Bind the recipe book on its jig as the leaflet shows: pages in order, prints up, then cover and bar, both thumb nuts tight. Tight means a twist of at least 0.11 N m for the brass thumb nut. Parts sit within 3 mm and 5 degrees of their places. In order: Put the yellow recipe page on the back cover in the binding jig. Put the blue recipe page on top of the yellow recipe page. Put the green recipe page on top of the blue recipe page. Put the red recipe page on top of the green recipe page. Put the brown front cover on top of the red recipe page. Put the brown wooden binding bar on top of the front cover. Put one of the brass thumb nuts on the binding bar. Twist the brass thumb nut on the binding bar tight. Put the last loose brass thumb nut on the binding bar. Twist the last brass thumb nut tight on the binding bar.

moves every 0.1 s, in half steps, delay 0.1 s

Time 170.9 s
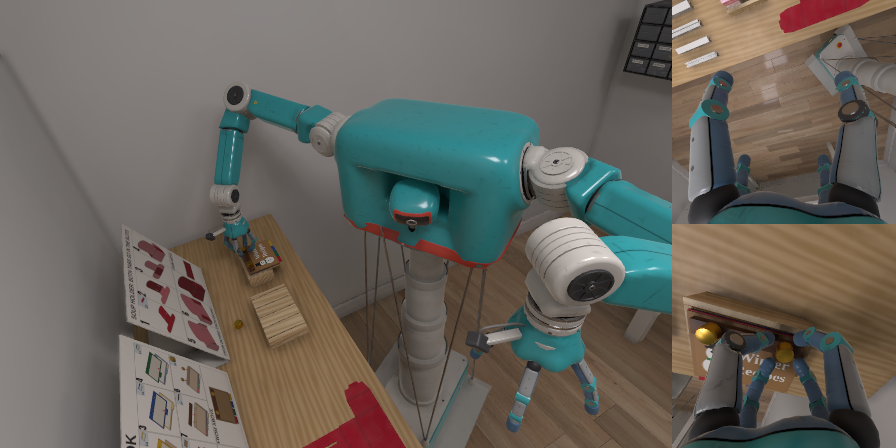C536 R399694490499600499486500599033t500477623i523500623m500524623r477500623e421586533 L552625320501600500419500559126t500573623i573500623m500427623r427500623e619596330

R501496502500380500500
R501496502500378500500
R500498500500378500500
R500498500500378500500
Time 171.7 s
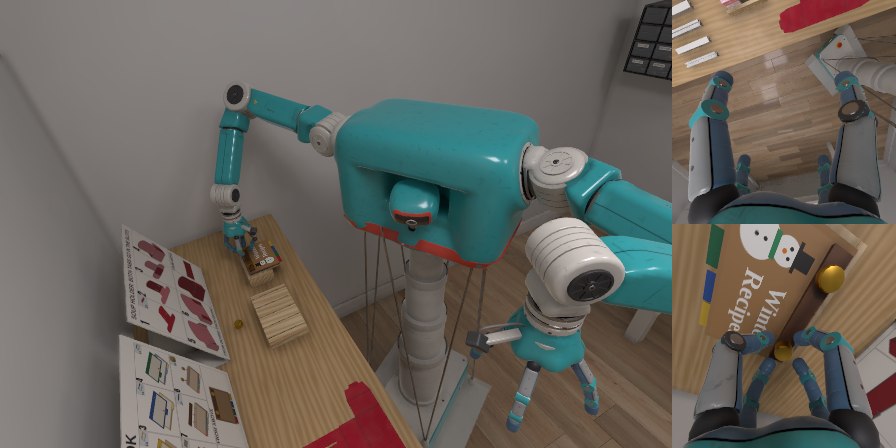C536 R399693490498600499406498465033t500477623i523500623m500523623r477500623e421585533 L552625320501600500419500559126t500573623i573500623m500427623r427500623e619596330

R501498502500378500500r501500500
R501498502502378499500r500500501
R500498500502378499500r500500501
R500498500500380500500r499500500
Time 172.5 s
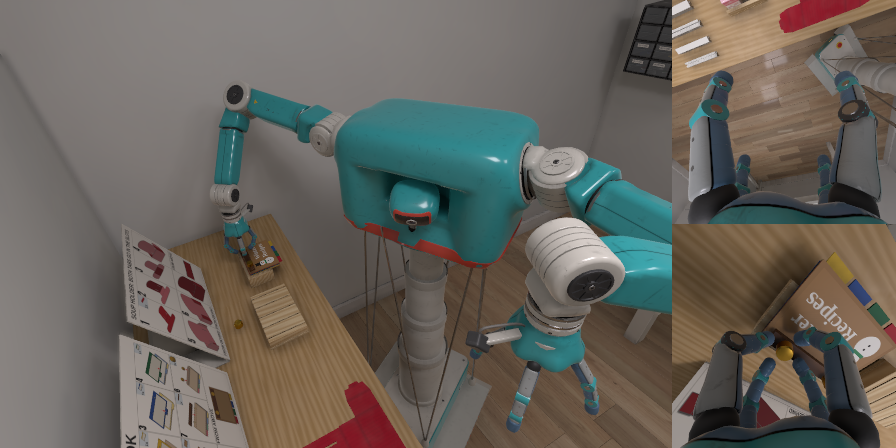C536 R399694490499600499555500417033t500477623i523500623m500523623r477500623e421586533 L552625320501600500419500559126t500573623i573500623m500427623r427500623e619596330

R501496502500378500500
R501498502500380500500
R501498502500380500500t500504500i495500499m500497500r503500500
R501498502500378500500i494500499m500496500r504500500
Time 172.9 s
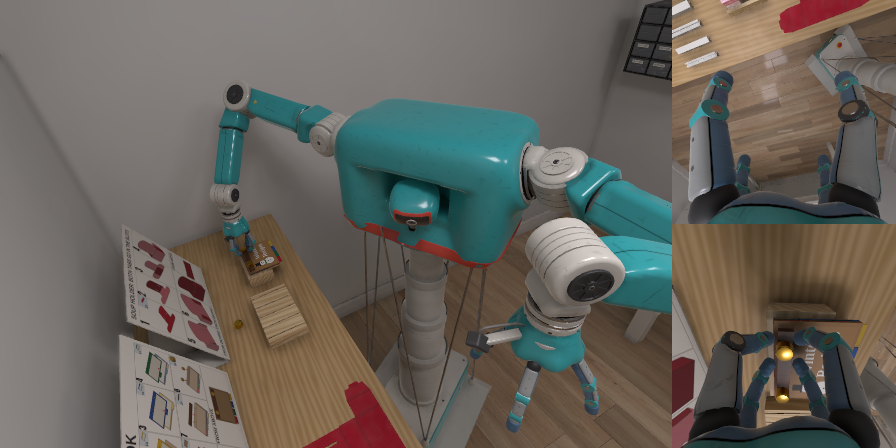C536 R399694490499600499600501491033t500477623i523500623m500523623r477500623e421585533 L552625320501600500419500559126t500573623i573500623m500427623r427500623e619596330

R500498500500378500500t500504500m500496500
R500498500500378500500t500504500i495500500m500496500r504500500
R501496502500386500500t500504500i496500500m500496500r504500500
R501496502500428500500t500504500i496500500m500496500r504500500
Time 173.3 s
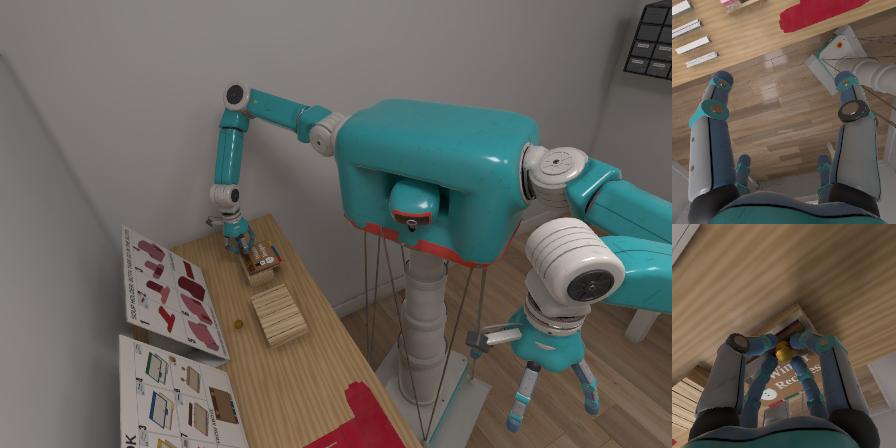C536 R399694490499600499569501572023t500482623i517500623m500519623r481500623e421585533 L552625320501600500419500559126t500573623i573500623m500427623r427500623e619596330

Rt500504500i495500500m500495500r504500500
Rt500504500m500495500r504500500
R500498500500500500500t500501500i499500500m500499500r501500500
Rt500505497i492500496m500492496r508500496
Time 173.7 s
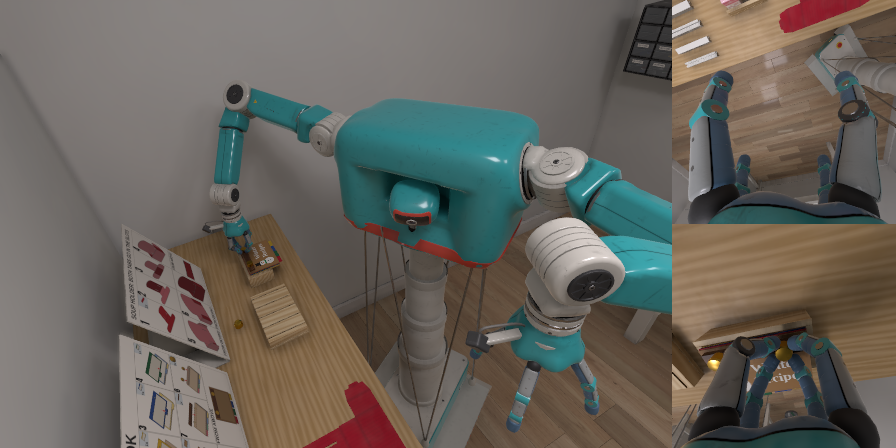C536 R399693490499600499552501585017t500485624i515500624m500516624r484500624e421585533 L552625320501600500419500559126t500573623i573500623m500427623r427500623e619596330

R503500501500508500500t500510494i485500491m500485491r515500491
R501500502498550501500t500513492i480500488m500480488r519500489
R501498502498594501500t500510495i484500491m500484492r516500492
R500498500500616500500t500508496i488500494m500488494r512500494
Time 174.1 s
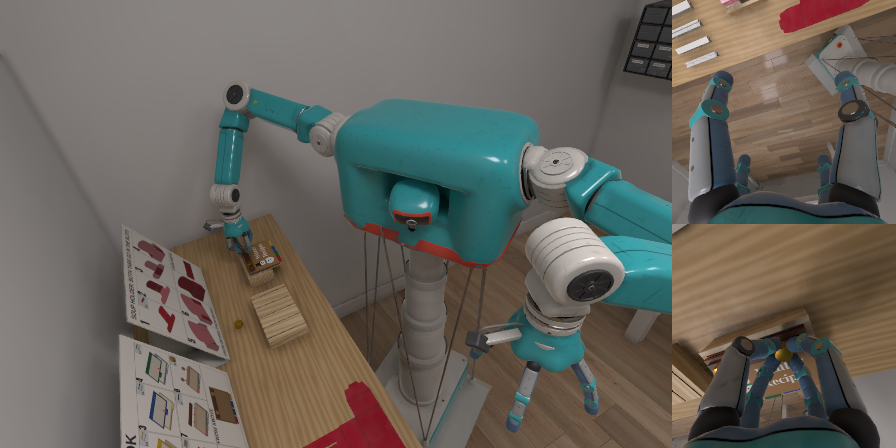C536 R399694490499600499579502562014t500487622i513500622m500514622r486500622e421585533 L552625320501600500419500559126t500573623i573500623m500427623r427500623e619596330

R500498500500622500500i487500493r513500494
R500498500500622500500t500510495i485500492m500485492r515500492
R500498500500622500500t500511494i483500490m500483491r517500491
R500498500500622500500t500512493i482500489m500483490r517500490
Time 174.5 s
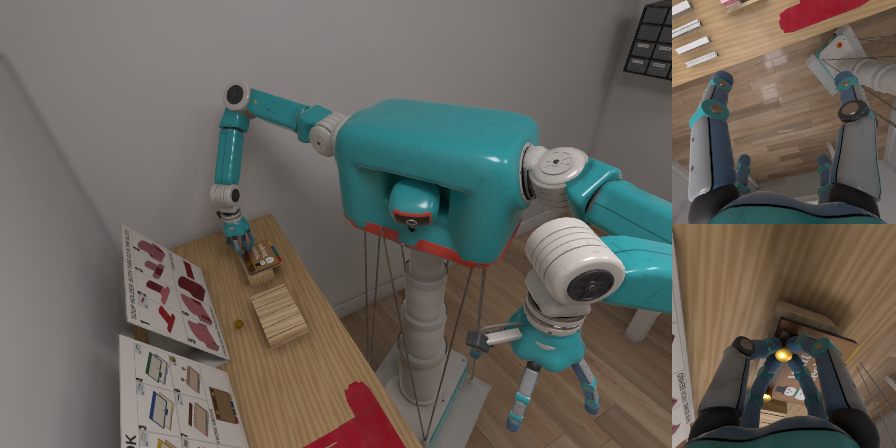C536 R399694490499600499597501477014t500487622i513500622m500514622r486500622e421586533 L552625320501600500419500559126t500573623i573500623m500427623r427500623e619596330

R501498502500622500500
R501498502500622500500
R501498502500622500500
R501498502500620500500
